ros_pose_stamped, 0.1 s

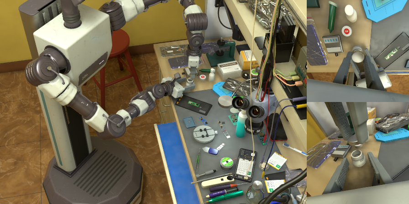R 361 391 17, 27 91 -32, 96 -28 0, 54. L 372 402 65, 0 0 -100, 49 -87 0, 32. Camera 1129 -978 1499, -41 57 -72, 82 57 -2
right_pose: {position: {x: 0.3615, y: 0.3912, z: 0.0167}, orientation: {x: -0.652, y: -0.487, z: -0.466, w: 0.348}}
right_gripper: {position: 0.0540}
left_pose: {position: {x: 0.3722, y: 0.4017, z: 0.0653}, orientation: {x: -0.967, y: -0.255, z: 0.000, w: 0.000}}
left_gripper: {position: 0.0323}

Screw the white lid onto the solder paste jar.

right_pose: {position: {x: 0.3639, y: 0.3962, z: 0.0107}, orientation: {x: -0.652, y: -0.487, z: -0.466, w: 0.348}}
left_pose: {position: {x: 0.3723, y: 0.4013, z: 0.0654}, orientation: {x: -0.967, y: -0.255, z: -0.001, w: 0.000}}
left_gripper: {position: 0.0223}
